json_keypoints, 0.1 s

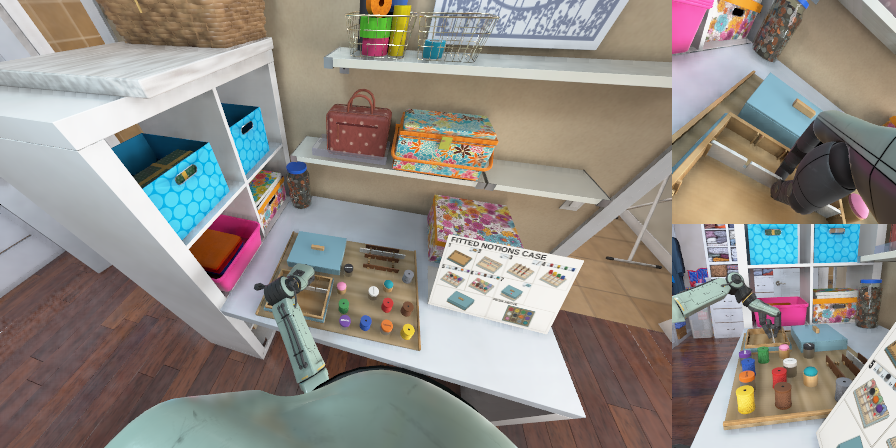R 407 406 49, 8 2 -100, 97 24 8, 0, tips 19 46 149, 22 67 151, 8 53 81, -13 50 72. Base. Head 33 46. Camera 98 44 877, 59 37 -72, 54 -84 0
{"arm": {"points": [397.7, 403.8, 168.2, 397.8, 403.3, 47.8, 417.1, 408.1, 49.4], "thumb": [19.0, 45.7, 148.7], "index": [21.9, 66.7, 150.6], "middle": [8.0, 52.6, 81.1], "ring": [-13.5, 50.4, 71.5]}, "base": [0.0, 0.0, 0.000], "head": [0.568, 0.801]}

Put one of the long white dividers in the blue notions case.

{"arm": {"points": [397.7, 403.8, 168.4, 397.5, 403.2, 48.0, 417.4, 408.2, 49.7], "thumb": [19.5, 41.1, 148.7], "index": [21.4, 71.1, 150.1], "middle": [8.0, 52.6, 82.0], "ring": [-13.5, 49.9, 73.1]}, "base": [0.1, 0.0, 0.000]}
